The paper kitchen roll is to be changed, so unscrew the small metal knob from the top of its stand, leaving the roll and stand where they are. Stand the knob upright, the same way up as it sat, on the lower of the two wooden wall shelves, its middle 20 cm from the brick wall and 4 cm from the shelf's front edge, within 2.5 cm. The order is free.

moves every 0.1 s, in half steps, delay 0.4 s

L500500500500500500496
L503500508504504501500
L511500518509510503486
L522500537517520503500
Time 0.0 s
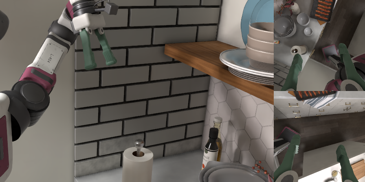C520 R450586340541590485506481402100e381557316 L484566482533590472461486409100e449558537

L536502557525532504483
L544502570530538507500
L547502577530542507482
L547500579530544507500
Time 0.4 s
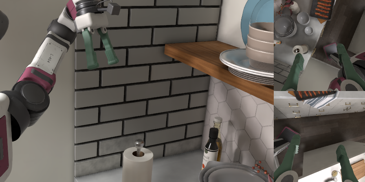C520 R450586340541590485506481402100e381557316 L486566486529592475454491412086e448557537

L547500579528546508484
L547500577525546506500
L547502579523546506500
L545502576521546505500
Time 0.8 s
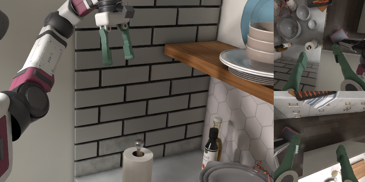C520 R450586340541590485506481402100e381557316 L497567502518598488428504430064e446550532

L540500568519542503500
L531500552515532504500
L520500533511520502500
L511500516508510499500
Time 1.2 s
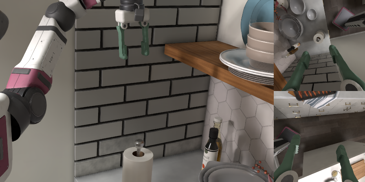C520 R450586340541590485506481402100e381557316 L507567519510600499408509461055e451543525

L503498506
hold
L500498500500500500500
L500500500
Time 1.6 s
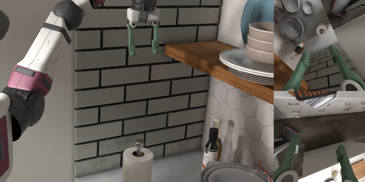C520 R450586340541590485506481402100e381557316 L511567527508600505403509477055e455542522

hold
R500502500 L500504500
R500508500e500510500 L500510500e500510500
R500518500e498516502 L500516500e500518498
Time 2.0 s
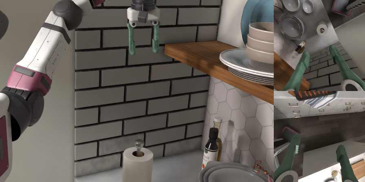C520 R450586340541590485506481402100e381557316 L511567528508599506403510478055e455542521

R500526500e498526502 L500524500e500526498
R500534500e500534500 L500534500e500534500
R500542500e503544495 L500542500e498542502
R500548500e510554488 L500548500e497546507
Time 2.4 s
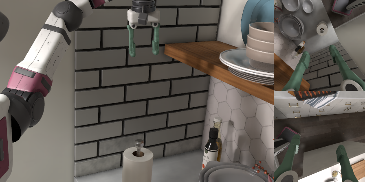C520 R450588340541590485506481402100e382559316 L512569528508599506403510478055e455544522

R500548500e510554488 L500550500e497546507
R500542498e504544497 L500542500e498542502
R500538498e498538502 L500538500e500540498
R498538500e498538502 L498538500e500540498
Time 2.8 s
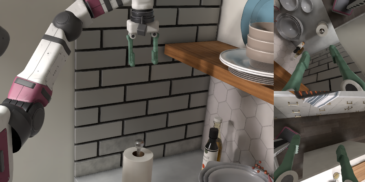C520 R450598340541590485506481402100e383569314 L511579528508599506403510478055e455553523

R498540500e500540500 L498540500e500540500
R500542500e502542498 L500542500e500540502
R500540500e500540500 L502540500e500540500
R500540500e500540500 L500540500e500540500
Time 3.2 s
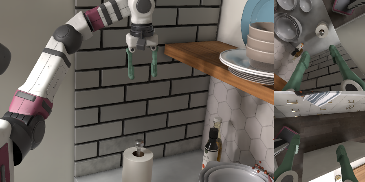C520 R450607340541590485506481402100e383578314 L512588528509599506403510478055e455562523

R500538500e498538502 L500538498e500540500
R500536500e498536502 L500536498e500538498
R498536500e498536502 L498536500e500538498
R500540500e500542500 L498540500e500540500
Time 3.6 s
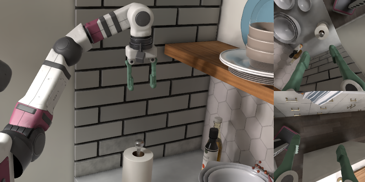C520 R450616340541590485506481402100e383587313 L512597528508599506403510478055e455571523

R500542500e504544497 L500542500e500542502
R500540500e500540500 L502540500e500540500
R500540500e500540500 L500540500e500540500
R500540500e500540500 L500540500e500540500
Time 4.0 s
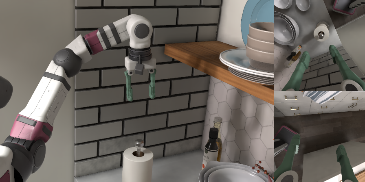C520 R450624340541590485506481402100e383594314 L511605528509599506403510478055e455577523

R500536500e496536503 L500536500e500538498
R500538500e500540500 L500538500e500538500
R500538500e500540500 L498538500e500540500
R500538500e498538502 L500538500e500540500
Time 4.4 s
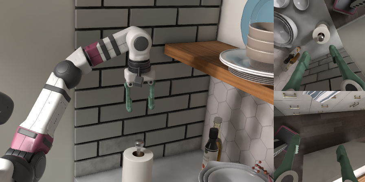C520 R450634340541590485506481402100e383605313 L512615528508599506403510478055e455589523

R500540500e500540500 L500538500e500540500
R500538500e500540500 L500538500e500540500
R500538500e498538500 L500538500e500540500
R500534500e495534505 L500536500e502538498
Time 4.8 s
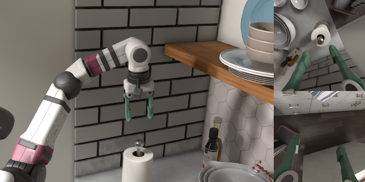C520 R450643340541590485506481402100e383614314 L512624528509599506403510478055e455597523

R498528500e488524514 L500528500e503534491
R498518500e490516512 L500518500e503524491
R500510500e497510505 L500508500e500512498
hold
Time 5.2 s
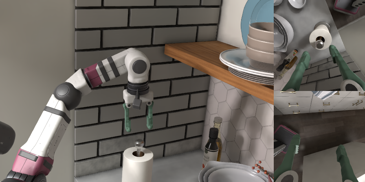C520 R450651340541590485506481402100e383622314 L512632528508599506403510478055e455606523

L500502500
hold
hold
hold
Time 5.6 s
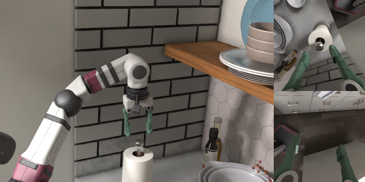C520 R450654340541590485506481402100e381624316 L512634528509599506403510478055e455609521

L502516500498500502500
L504532501495500507500
R500500500 L504546501493500509500
L504552501491500510490
L502540502493500507500
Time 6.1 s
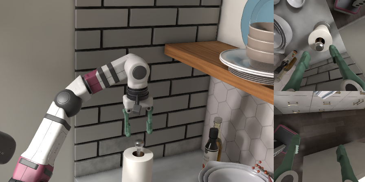C520 R450654340541590485506481402100e381624316 L512635528508599506403509478055e455610522

L500522500497500505500
hold
L500500498
L500498500500500500476
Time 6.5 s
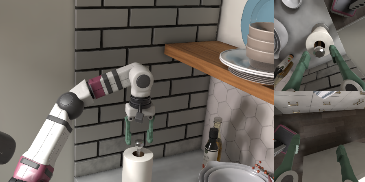C520 R450654340541590485506481402100e382624316 L513645528501600501402502478055e457614526

hold
hold
hold
hold
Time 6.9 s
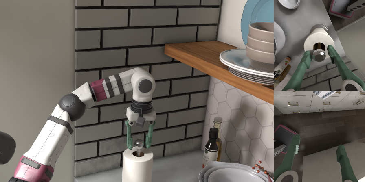C520 R450654340541590485506481402100e382624316 L512647528500600500402500478043e457614526

hold
hold
hold
L500506500
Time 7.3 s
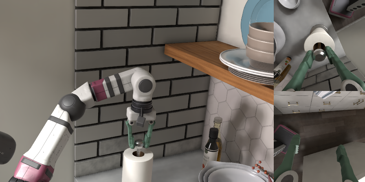C520 R450654340541590485506481402100e382624316 L512647528500600500402500478031e457614526

L500510500500496500500
L500510500500478500500
L500510500500456502500
L500508500500428502500
L500506502500406500500
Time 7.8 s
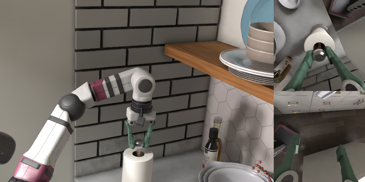C520 R450654340541590485506481402100e382624316 L512647528501600500403500477031e457614526

L500502502498398500500
L500502502498394500500
L500500502500394500500
L500498502500396500500
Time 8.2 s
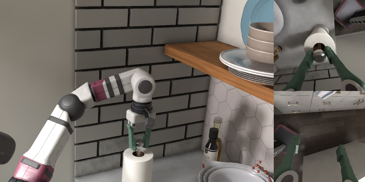C520 R450654340541590485506481402100e382624316 L513647528500600500426501432030e457615526

L500498502500396500500
L500498500500396500500
L500498500500396500500
L500498502500396500500
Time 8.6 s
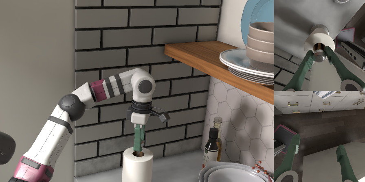C520 R450654340541590485506481402100e381624316 L513647528500600500498500400030e457614526

L500498502500396500500
L500498500500398500500
L500498500500398500500
L500498500500396500500
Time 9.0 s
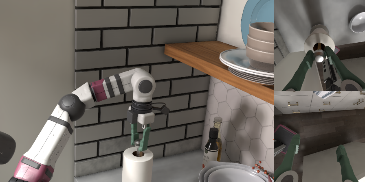C520 R450654340541590485506481402100e381624316 L513647528500600500570500429030e457614526

L500498500500396500500
L500498500500396500500
L500498502500396500500
L500498502500396500500
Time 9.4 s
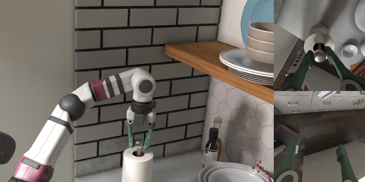C520 R450654340541590485506481402100e382624316 L513647528500600500600500500030e457614526

L500498500500396500500
L500498500500400500500
L500496502500420500500
L500496500500442500517
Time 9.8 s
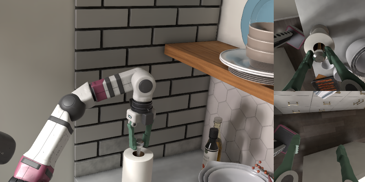C520 R450654340541590485506481402100e382624316 L513647528500600500570500572030e458614526

L500496500502468500500
hold
hold
hold
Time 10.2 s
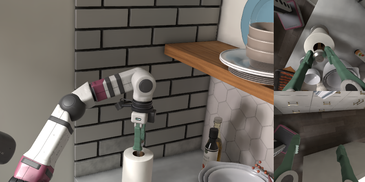C520 R450654340541590485506481402100e382624316 L513647528500600499515501599030e458614525

L498498500
hold
hold
L500500500500504500500
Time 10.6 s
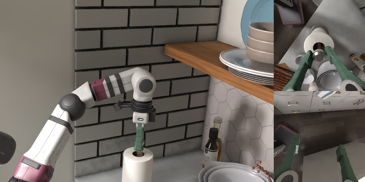C520 R450654340541590485506481402100e382624316 L513646528500600500511500599040e458614525

L500500500500522500500
L500500500500544500500
L500500500500572500500
L500500500500594500500
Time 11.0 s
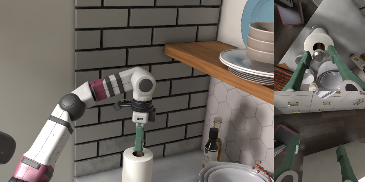C520 R450654340541590485506481402100e382624316 L513646528500600500512500599047e458614525

L500500500500602500500
L500500500500604500500
L500500500500604500500
L500500500500602500500
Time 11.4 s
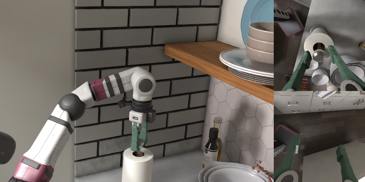C520 R450654340541590485506481402100e382624316 L513646528500600500560500580047e457614525

L500500500500602500500
L500500500500604500500
L500500500500604500500
L500500500500604500500
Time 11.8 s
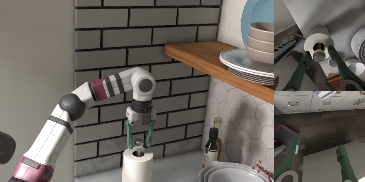C520 R450654340541590485506481402100e382624316 L513646528500600500599500514047e457614525

L500500500500604500500
L500498500500604500500
L500498500500604500500
L500500500500602500500
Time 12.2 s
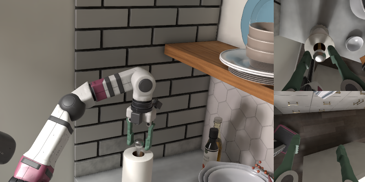C520 R450654340541590485506481402100e382624316 L513646528500600500579500438047e458614525

L500500500500602500500
L500500500500604500500
L500500500500604500500
L500500500500604500500
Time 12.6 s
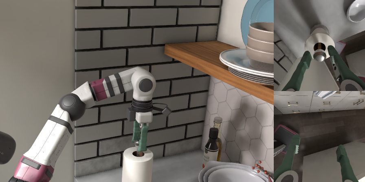C520 R450654340541590485506481402100e382624316 L513646528500600500511500401047e458614525

L500500500500604500500
L500500500500600500494
L500500500500582500500
L498500500500558500474
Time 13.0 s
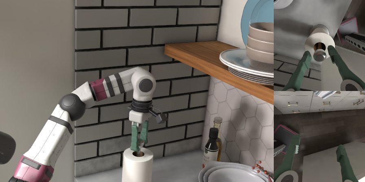C520 R450654340541590485506481402100e382624316 L513646528500600500437500423047e458614525

L498500500500530500500
L500500500500510500500
hold
hold
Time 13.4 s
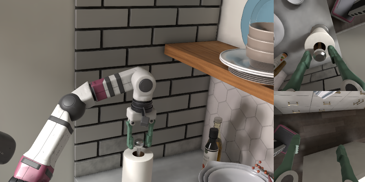C520 R450654340541590485506481402100e382624316 L513646528500600500403500474042e458614525

hold
L500500500500496500500
L500500500500478500500
L500502500500454500500
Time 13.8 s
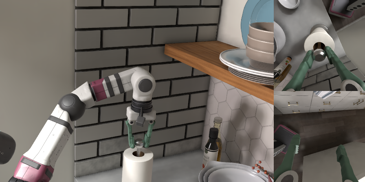C520 R450654340541590485506481402100e382624316 L512646528500600500402500478030e457614525

L500502500500428500500
L502502500500406500500
L502502500500398500500
L502502500500396500500
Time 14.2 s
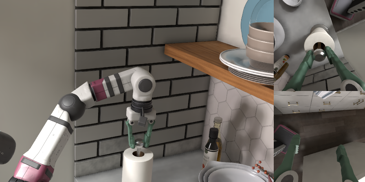C520 R450654340541590485506481402100e382624316 L512646528500600500408500461030e457614525

L502502500500396500500
L502502500500396500500
L502502502500396500500
L502502502500396500500
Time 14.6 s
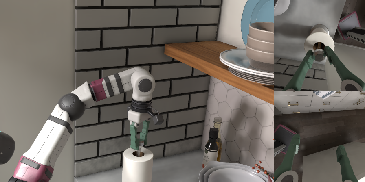C520 R449654340541590485506481402100e382624315 L512646528500600500459500409030e458614525

L502502502500396500500
L502502502500396500500
L502502502500398500500
L503502504500398500500
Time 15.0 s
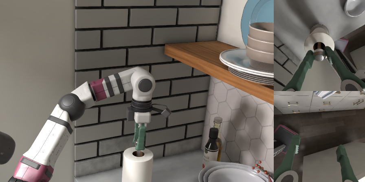C520 R449654339541590485506481402100e382624315 L512646528500600500537500407030e458614525

L503502504500396500500
L501502504500396500500
L501502504500396500500
L501502504500396500500
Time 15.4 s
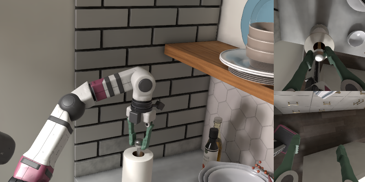C520 R449654339541590485506481402100e381624316 L512646527500600500592500461030e458614525

L501502504500396500500
L500502502500396500500
L498502502500396500500
L498500502500400500500
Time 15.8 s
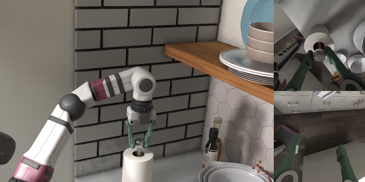C520 R450654339541590485506481402100e381624316 L513646527500600500592500539030e458614525

L498500502500418500500
L498498502500442500517
L498498502500470500500
L498498500500490500500
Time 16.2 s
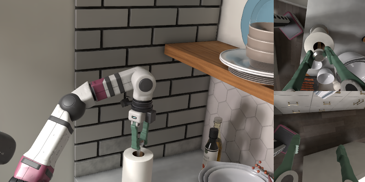C520 R450654340541590485506481402100e381624316 L513646528500600500538500593030e458614525

L498500500
hold
hold
hold
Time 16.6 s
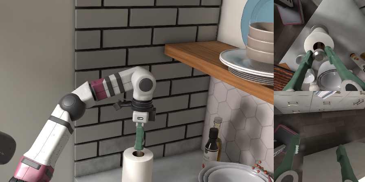C520 R450654340541590485506481402100e382624316 L513646528500600500511500599039e458614525

R500500500 L500500500
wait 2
L500498500500522500500
L500498500500548500500
L500500500500574500500
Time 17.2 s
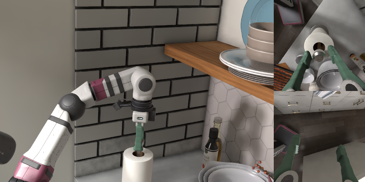C520 R450654340541590485506481402100e382624316 L513646528500600500511500599047e457614525

L500500500500594500500
L500500500500600500500
L500500500500602500500
L500500500500604500500
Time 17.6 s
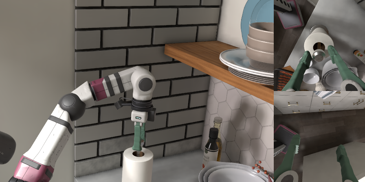C520 R450654340541590485506481402100e381624316 L513645528500600500536500593047e458614525

L500500500500604500500
L500500500500604500500
L500500500500604500500
L500500500500604500500
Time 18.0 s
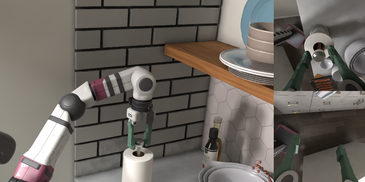C520 R450654340541590485506481402100e381624316 L513646528500600500591500542047e458614525

L500500500500604498500
L500500500500604498500
L500500500500604500500
L500500500500602500500
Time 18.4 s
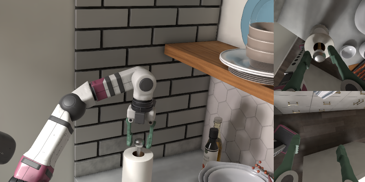C520 R450654340541590485506481402100e381624316 L513646528500600500597500474047e458614525

L500498500500602500500
L500500500500604500500
L500500500500604500500
L500500500500604500500
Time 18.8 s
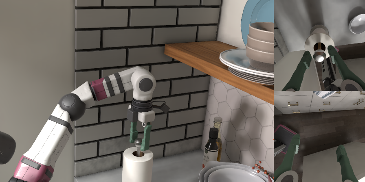C520 R450654340541590485506481402100e381624316 L513646528500600500540500408047e458614525

L498500500500604500500
L498500500500604500500
L500500500500600500494
L500500500500582500500
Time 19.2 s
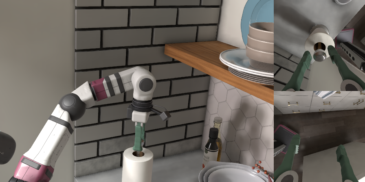C520 R450654340541590485506481402100e381624316 L513646528500600500462500407047e458614525

L500500500500558500474
L500500500500530500500
hold
hold
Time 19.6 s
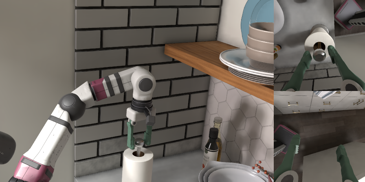C520 R450654340541590485506481402100e381624316 L512646528500600500412500452047e458614525

L500500500500500500500
hold
hold
hold
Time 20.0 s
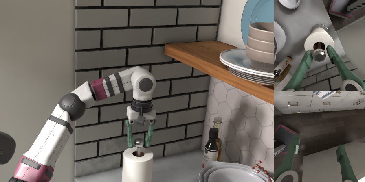C520 R450654340541590485506481402100e381624316 L513646528500600500402500478037e458614525

L500500500500496500500
L500500500500478500500
L500502500500454500500
L500502500500428500500
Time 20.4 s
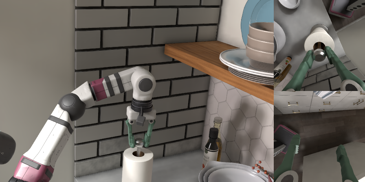C520 R450654340541590485506481402100e381624316 L512646528500600500402500478030e458614525

L500502500500408500500
L502502500500398500500
L502502500500396500500
L502502500500396500500
